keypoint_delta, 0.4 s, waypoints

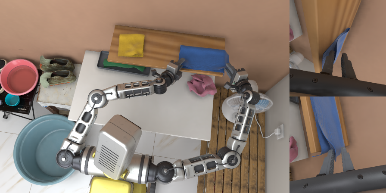R 392 1171 563, -29 37 89, 6 -91 40, 18. L 165 1172 595, 56 34 75, 6 -93 37, 18. Base. Camera 2320, -2 94 33, 100 2 0

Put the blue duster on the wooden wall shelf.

R501500497500498501500497500 L499501498499497501500498502 B500500500
